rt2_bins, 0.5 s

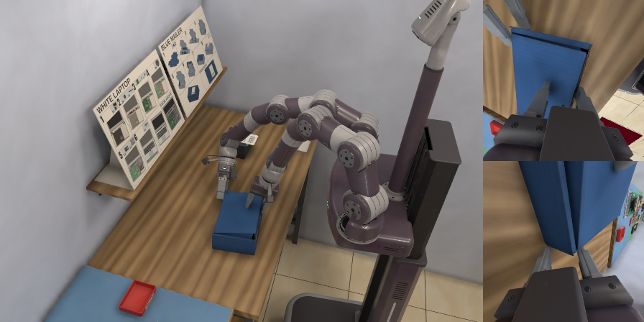R 546 -115 846, -1 70 -71, -1 71 70, 50. L 399 -35 900, 27 1 -96, -96 -2 -27, 52. Base. Camera 272 1290 2174, 11 -77 -62, -98 -18 4

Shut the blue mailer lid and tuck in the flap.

0 128 128 128 128 128 128 118 128 128 119 127 173 128 103 128 128 128
